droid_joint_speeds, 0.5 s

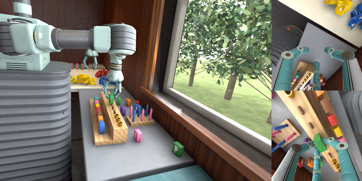R joints 97 26 -105 112 -115 92 121, 437 -83 133, -1 1 -100, -44 90 1, 20, tips 0 -12 148, 25 14 149, -11 7 148. L joints 104 78 -97 122 -122 116 63, 365 398 203, 0 0 -100, 54 84 0, 49, tips 0 33 146, 28 -17 147, -28 -17 147. Torso joints 331. Base. Camera 230 -884 427, 37 88 -29, 93 -36 11

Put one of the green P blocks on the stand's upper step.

[-0.04, 0.00, -0.02, 0.00, -0.04, -0.03, 0.03, 0.97, 0.000, 0.000, 0.000, 0.000, 0.000, 0.000, 0.000, 0.000, 0.000, 0.00, 0.00, 0.00, 0.00, 0.00, 0.00, 0.00, 0.65, 0.000, 0.000, 0.000, 0.000, 0.000, 0.000, 0.000, 0.000, 0.000, 0.000, 0.000, 0.000, 0.000]
